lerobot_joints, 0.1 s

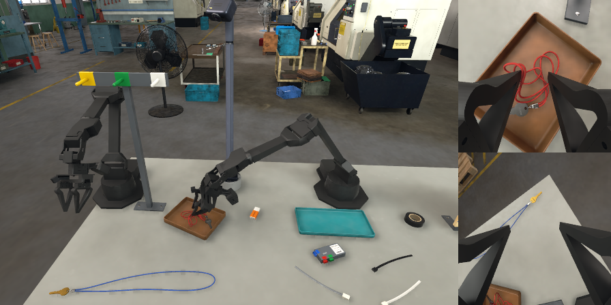R joints 0 -31 133 1 43 -149, 367 -469 186, 57 1 -82, -44 -84 -32, 66. L joints 72 39 71 13 41 160, 221 -127 49, 1 -52 -86, -100 -9 4, 35. Camera 997 12 747, -86 -1 -50, -1 100 -1
{"right_j1.pos": -0.4, "right_j2.pos": -30.8, "right_j3.pos": 132.9, "right_j4.pos": 1.2, "right_j5.pos": 43.0, "right_j6.pos": -148.6, "right_grip.pos": 100, "left_j1.pos": 72.1, "left_j2.pos": 38.8, "left_j3.pos": 71.0, "left_j4.pos": 12.9, "left_j5.pos": 40.8, "left_j6.pos": 160.1, "left_grip.pos": 54}

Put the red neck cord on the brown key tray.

{"right_j1.pos": -0.4, "right_j2.pos": -30.8, "right_j3.pos": 132.9, "right_j4.pos": 1.2, "right_j5.pos": 43.0, "right_j6.pos": -148.6, "right_grip.pos": 100, "left_j1.pos": 72.1, "left_j2.pos": 38.2, "left_j3.pos": 71.6, "left_j4.pos": 13.0, "left_j5.pos": 41.3, "left_j6.pos": 160.1, "left_grip.pos": 54}
